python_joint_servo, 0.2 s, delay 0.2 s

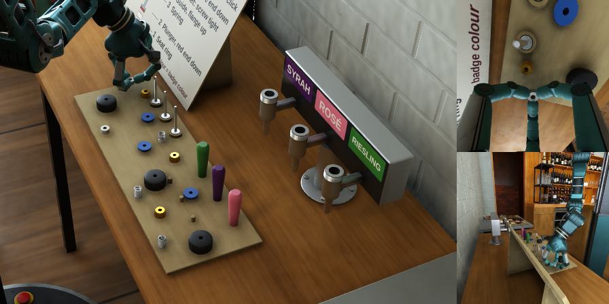R joints -91 16 72 -36 -71 -112, 137 428 22, 0 0 -100, -87 -50 0, 13, tips 0 -15 135, 13 8 135, -13 7 135. Torso joints 777. Base. Camera 709 -799 1010, -20 72 -66, 95 30 4
arm.servo_j([-1.581, 0.288, 1.262, -0.635, -1.232, -1.960])
arm.gripper.move(0.013)
arm.move_thumb(0.000, -0.015, 0.135)
arm.move_index(0.013, 0.008, 0.135)
arm.move_middle(-0.013, 0.007, 0.135)
torso.move(0.777)
base.move(0.000, 0.000, 0.000)

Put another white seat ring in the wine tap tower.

arm.servo_j([-1.461, 0.242, 1.571, -0.605, -1.454, -2.111])
arm.gripper.move(0.000)
arm.move_thumb(0.000, -0.011, 0.133)
arm.move_index(0.008, 0.005, 0.132)
arm.move_middle(-0.009, 0.005, 0.132)
base.move(0.000, 0.000, 0.001)
